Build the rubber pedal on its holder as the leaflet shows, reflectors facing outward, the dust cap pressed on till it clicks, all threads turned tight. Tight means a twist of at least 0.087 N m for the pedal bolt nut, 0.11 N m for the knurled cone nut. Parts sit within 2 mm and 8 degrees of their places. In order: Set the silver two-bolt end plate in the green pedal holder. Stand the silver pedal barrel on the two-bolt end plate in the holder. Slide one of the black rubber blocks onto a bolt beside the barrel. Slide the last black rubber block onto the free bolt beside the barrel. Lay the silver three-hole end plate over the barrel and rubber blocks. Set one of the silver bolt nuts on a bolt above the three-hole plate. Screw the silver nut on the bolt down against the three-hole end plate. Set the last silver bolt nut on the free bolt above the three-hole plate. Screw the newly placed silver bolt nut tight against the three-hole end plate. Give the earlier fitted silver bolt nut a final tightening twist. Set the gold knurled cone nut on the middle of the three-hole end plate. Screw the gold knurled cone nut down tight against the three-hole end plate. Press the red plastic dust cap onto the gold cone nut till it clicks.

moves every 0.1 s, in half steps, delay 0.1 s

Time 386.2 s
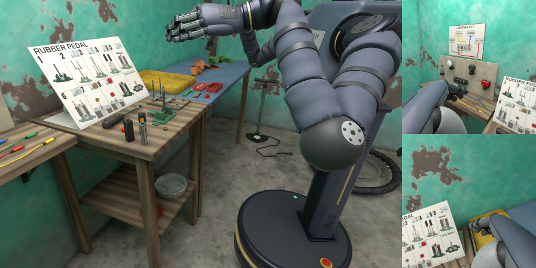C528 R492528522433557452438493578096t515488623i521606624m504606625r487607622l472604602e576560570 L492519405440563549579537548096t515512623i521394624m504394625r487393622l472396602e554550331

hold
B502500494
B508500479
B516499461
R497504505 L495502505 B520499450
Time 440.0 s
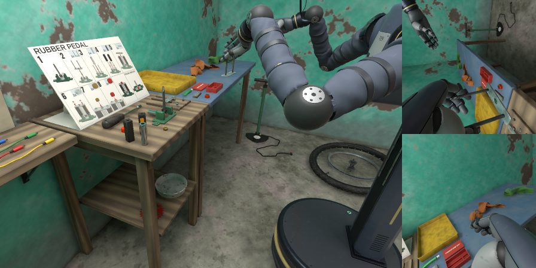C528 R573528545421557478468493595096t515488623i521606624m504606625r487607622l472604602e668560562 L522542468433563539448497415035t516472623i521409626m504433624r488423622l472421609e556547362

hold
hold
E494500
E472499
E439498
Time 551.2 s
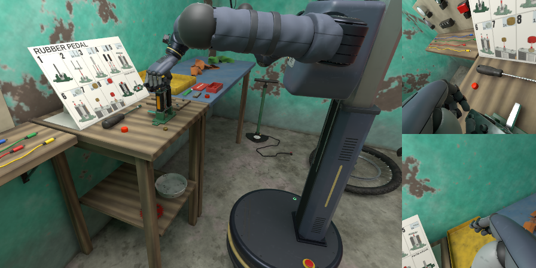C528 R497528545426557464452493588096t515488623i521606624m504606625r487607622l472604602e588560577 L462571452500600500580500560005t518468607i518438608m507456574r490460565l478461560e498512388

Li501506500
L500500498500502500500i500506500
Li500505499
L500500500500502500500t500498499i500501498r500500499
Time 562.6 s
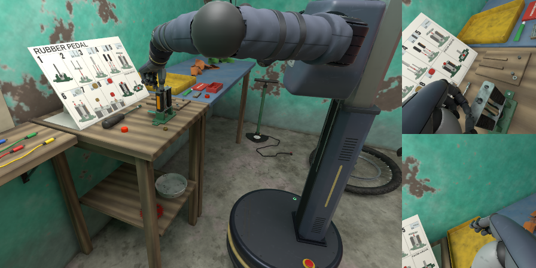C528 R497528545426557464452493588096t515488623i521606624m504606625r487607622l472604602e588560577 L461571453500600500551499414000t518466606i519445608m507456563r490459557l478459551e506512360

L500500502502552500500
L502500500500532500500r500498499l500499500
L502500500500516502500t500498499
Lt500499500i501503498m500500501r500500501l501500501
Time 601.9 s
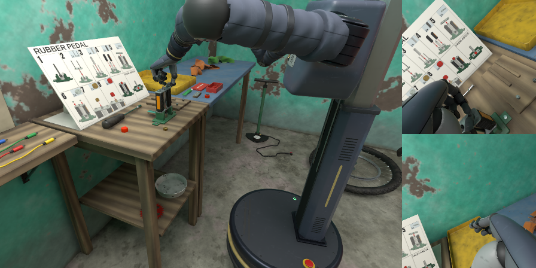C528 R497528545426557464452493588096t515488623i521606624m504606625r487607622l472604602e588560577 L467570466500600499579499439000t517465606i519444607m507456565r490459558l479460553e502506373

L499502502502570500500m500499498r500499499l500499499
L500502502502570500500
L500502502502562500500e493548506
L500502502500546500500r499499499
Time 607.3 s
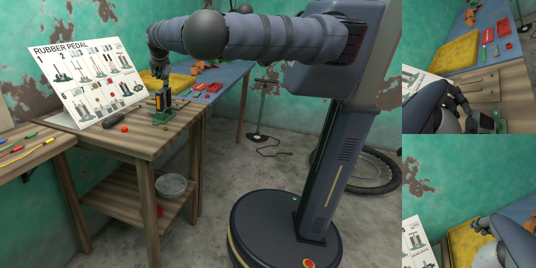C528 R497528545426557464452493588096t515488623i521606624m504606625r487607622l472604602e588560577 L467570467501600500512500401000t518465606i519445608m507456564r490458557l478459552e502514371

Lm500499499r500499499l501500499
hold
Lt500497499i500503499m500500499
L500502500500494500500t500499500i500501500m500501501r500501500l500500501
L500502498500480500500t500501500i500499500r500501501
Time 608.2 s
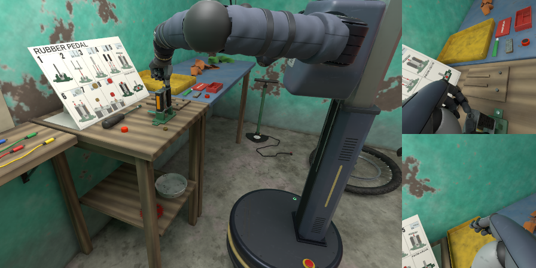C528 R497528545426557464452493588096t515488623i521606624m504606625r487607622l472604602e588560577 L467571466500600499539499408004t517468606i519442608m507456564r490458557l478458552e502510370

L501498498500424500500t500499500m500500506r500503503l500502504
L500498498500418500500m499500506r500501506l500500503
L500500498500412500500m499500505l501501504
L502500500500408502500m500501504r500499503l501501503
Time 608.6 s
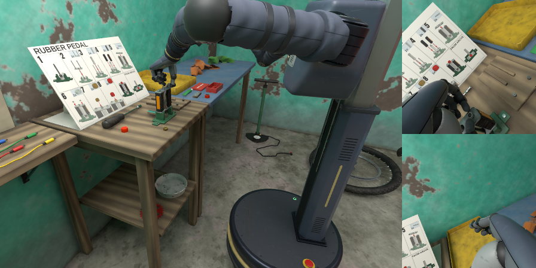C528 R497528545426557464452493588096t515488623i521606624m504606625r487607622l472604602e588560577 L467571466501600499583499444005t517468606i518439608m507456570r490460561l478460555e502506374

L504500499500406500500m500500502r500500502l501501503e485494576
L504500499498404500500m500500502r500500502
L504500499498408500500
L504502501498420499500r500500501e496506575
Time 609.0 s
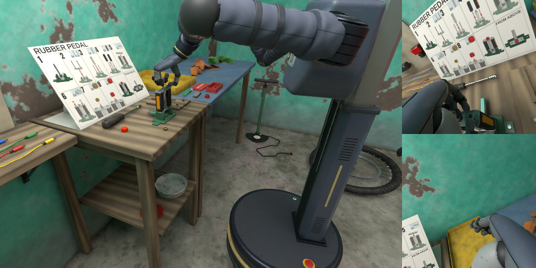C528 R497528545426557465452493588096t515488623i521606624m504606625r487607622l472604602e588559577 L467570465500600501599500512005t517467606i518439608m506457573r490459565l479461559e499506388

L504500499498436499500
L504500499500458498500
L502500500500476498500
hold
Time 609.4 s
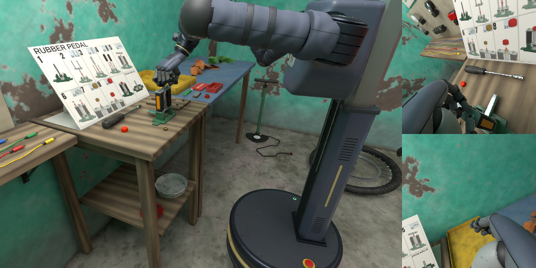C528 R497528545426557464452493588096t515488623i521606624m504606625r487607622l472604602e588560577 L468570465500600500583500556005t517467606i518439608m506457574r490459566l479461559e498507400

hold
L500502500t500497500i500503500
L500502500500502500500t500495500i500505500
Lt500499500
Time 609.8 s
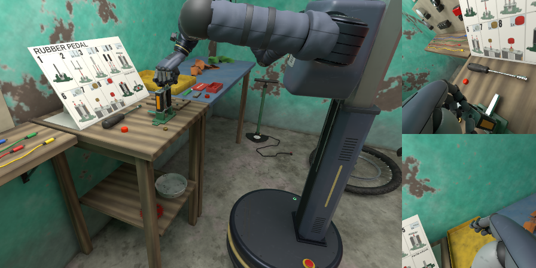C528 R497528545426557464452493588096t515488623i521606624m504606625r487607622l472604602e588560577 L468570465500600500580500560004t517467606i518439608m506457574r490459566l479461559e498508402

L500500500500502500500t500502500i501505500
L500502498500502500500i501505500
L500502500500504500500t500501500i500501500
L502500501500506500500t500497499i500502498m500500499r500500499l500500499
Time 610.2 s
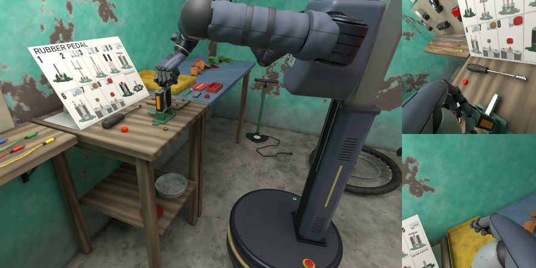C528 R497528545426557464452493588096t515488623i521606624m504606625r487607622l472604602e588560577 L468570465500600500581500559001t517467606i519445608m506457574r490459566l479461559e498508401

L502500500500514500500t501495498i501503497m500500497r500500497l500500497
L498500500500538500500l501500497
L496500501500566500500t500495498i500504498m500500497r500500497e502486442
L496500499500590500500i500505498m500500497r500500497l501499498
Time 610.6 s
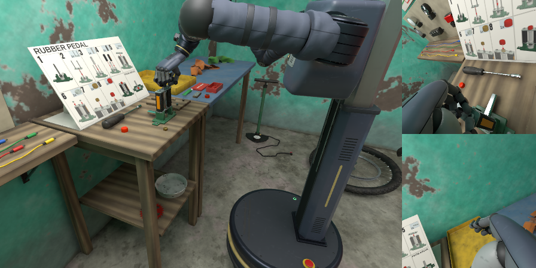C528 R497528545426557464452493588096t515488623i521606624m504606625r487607622l472604602e588560577 L468570465500600500589500546000t518465606i519445608m506457572r490459563l479461557e498507398

L496500501500606500500m500500497l500500498e510496407
L496502501502612500500m500500497r500500497l500500498
L499502502502610500500m500500497l500500498e518496422
L499502502500596500500m500500497r500499497l500499498
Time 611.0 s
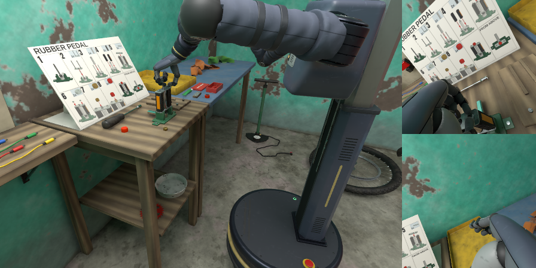C528 R497528545426557464452493588096t515488623i521606624m504606625r487607622l472604602e588560577 L467570466500600499596500472000t517465606i519445608m506456568r490460560l479461554e500506379

L499500502502580500500
L499500502502572500500m500499497l500499498
L499500502502570500500r499499498
L499500502500570500500
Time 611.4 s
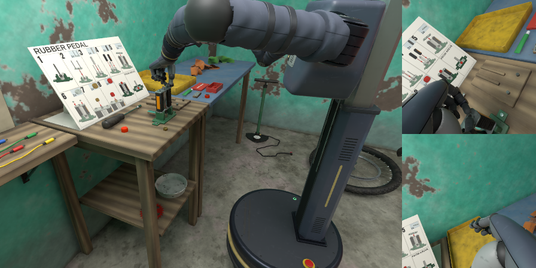C528 R497528545426557464452493588096t515488623i521606624m504606625r487607622l472604602e588560577 L467570466500600499559499419000t517465606i519445608m506456564r490459557l479459552e503507371

L499500502500562500500
L500502500502546500500
L500502500502530500500
hold
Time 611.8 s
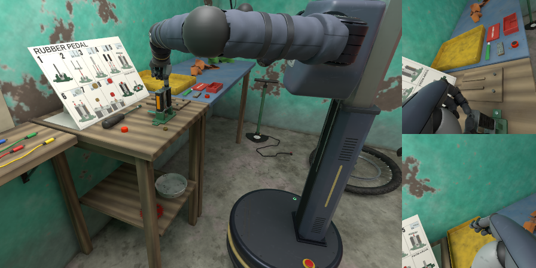C528 R497528545426557464452493588096t515488623i521606624m504606625r487607622l472604602e588560577 L467570467500600500518500402000t517465606i519445608m506455563r490458556l478459551e502514371

hold
hold
L500502500498496500500t500497499i500503499r500499500
L500502498498488500500t500499500i500501500r500499500
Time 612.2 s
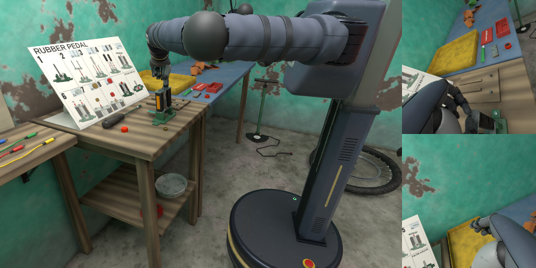C528 R497528545426557464452493588096t515488623i521606624m504606625r487607622l472604602e588560577 L467570467501600500512500401000t517465606i519445608m506455563r490458556l478459551e502515372

L500502498500466500500t500501500i500499500r500501500
L499502496500446500500t500503501i499497500r500501500
L501502496500436502500t500504501i499496500
L501500498500432502500t500502500e501478504
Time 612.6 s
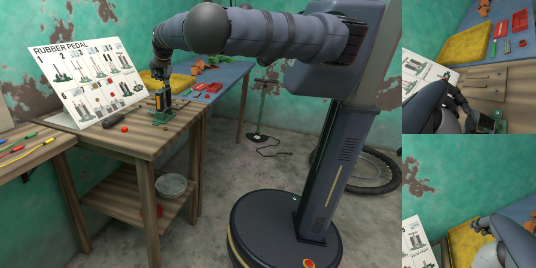C528 R497528545426557464452493588096t515488623i521606624m504606625r487607622l472604602e588560577 L467571466501600499536499407002t517467606i518443608m506455563r490459556l478459551e502511370

L502498500500426500500t500500499
L500498500500420500500i500498500m500500501r500500501l500500501
L500498498500414500500t500499500m500501505r500501504l500500503
L501500498500408500500m500502507l500501503e486490561
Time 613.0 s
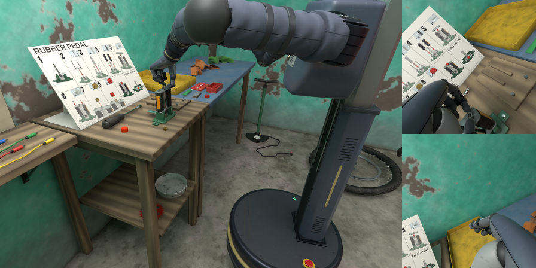C528 R497528545426557464452493588096t515488623i521606624m504606625r487607622l472604602e588560577 L467571466500600499580500440005t517468606i518440608m506455563r490459557l478459551e502507373

L504500499500406500500m500501507r500501506l501502505
L504500499498404500500m500500506l500500503
L504500499498406500500r500500504l500500503e490498587
L504500499498416500500r500500502l501501502
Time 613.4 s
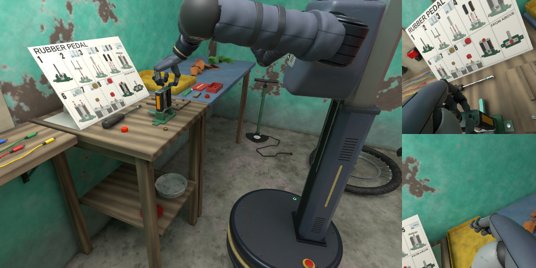C528 R497528545426557464452493588096t515488623i521606624m504606625r487607622l472604602e588560577 L467571465500600501600500506004t517468606i518439608m506457572r490460563l478461556e499506387

L504500499498430499500r500500502l501501503
L504502501500452498500
L502500500500472500500l500500501
L500500500498488500500
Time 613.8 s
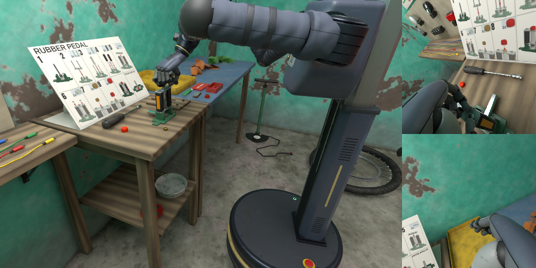C528 R497528545426557464452493588096t515488623i521606624m504606625r487607622l472604602e588560577 L468571465500600500583500555005t517468606i518439608m506457574r490460566l479461559e498508400

L500500500
L502500500500500498500
Lm500500501
hold
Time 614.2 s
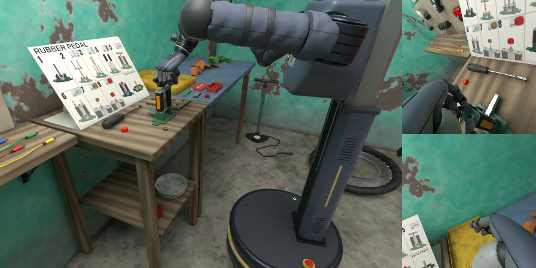C528 R497528545426557464452493588096t515488623i521606624m504606625r487607622l472604602e588560577 L468571465500600500580500560005t517468606i518439608m506457574r490460566l479461560e498508402

Lt500495500i500506500
hold
Lt501498500i501506499
L498500499500502500500t500502500i500501499
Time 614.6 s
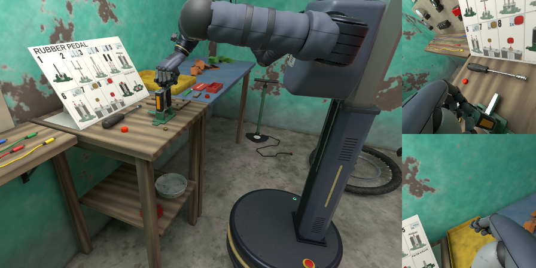C528 R497528545426557464452493588096t515488623i521606624m504606625r487607622l472604602e588560577 L468570465500600500580500560000t517465607i518443609m506457574r490460566l479461560e498508402

L498502499t501500498i501503498m500499499r500500499l500500499
L500502500500502500500t501497498i501504498m500500497r500500497l501500497
L500500500500504500500m500500497
L500500500500506500500m500500497r500500497l501499497
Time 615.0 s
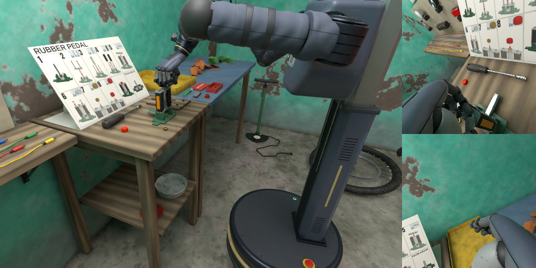C528 R497528545426557464452493588096t515488623i521606624m504606625r487607622l472604602e588560577 L468571465500600500581500558000t518466606i519445608m507457572r490460564l479461558e498508401

L500500500500516500500t500496499i500504498m500500497r500500497
L498500500500542500500m500500497r500500497l500500498e501488469
L496502501500568500500i501505498m500500497l500500498
L496502501502592500500m500500497r500499498e506490416
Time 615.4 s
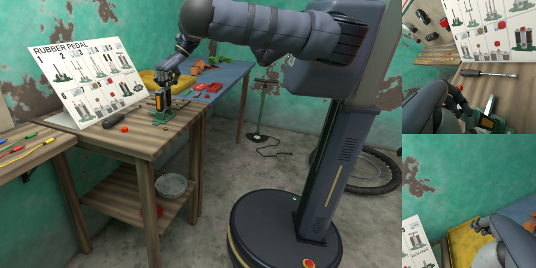C528 R497528545426557464452493588096t515488623i521606624m504606625r487607622l472604602e588560577 L468570465500600499593500538000t517465606i519445608m507457568r490460561l479461555e498507398

L496502501502608500500
L499502502500612500500m500499498r500499498l500499498e515502410
L499502502500608500500e517494428
L499502502502594500500
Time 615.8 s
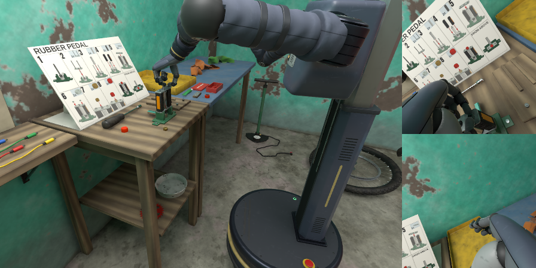C528 R497528545426557464452493588096t515488623i521606624m504606625r487607622l472604602e588560577 L467570466500600499592499460000t517466606i519445608m507456565r490459558l479460553e500506379

L499502502502578500500m500500498r500499499l500499499
L499502502502572500500
L500502502502570500500
L500502502500570500500r499499499
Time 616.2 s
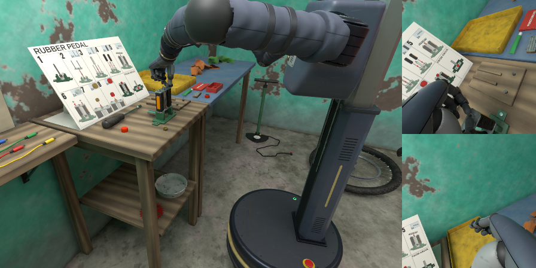C528 R497528545426557464452493588096t515488623i521606624m504606625r487607622l472604602e588560577 L467570466500600500552499415000t517466606i519445608m507456563r490458557l478459552e503507371

L500502502500562500500
L500502502502544500500m500500501r500499500l500500501
L500502500500528500500
hold
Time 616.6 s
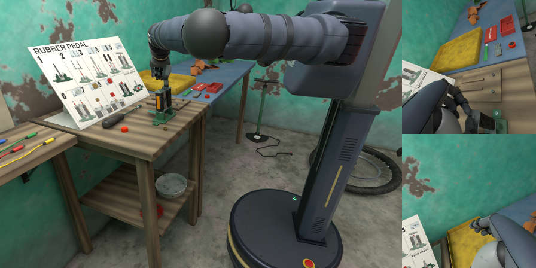C528 R497528545426557464452493588096t515488623i521606624m504606625r487607622l472604602e588560577 L467570467500600500515500401000t517466606i519445608m507456564r490457557l478459552e502514371

L500502500500502500500m500500501r500501501
hold
hold
L500502498500496500500t500498499i500502499
L500502498500488500500t500499500i500501500r500499500
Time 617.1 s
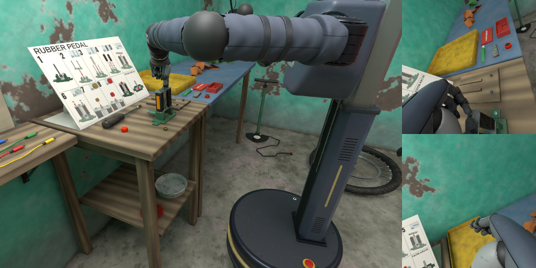C528 R497528545426557464452493588096t515488623i521606624m504606625r487607622l472604602e588560577 L467570467500600500512500401000t517466606i519445608m507456565r490458558l478459552e502515372

L500502498498466500500t500502500i500499500
L499502496498444500500t500504501i500497500
L501500496500434500500t500505501i499496500
L501498498500432500500t500502500e502474501
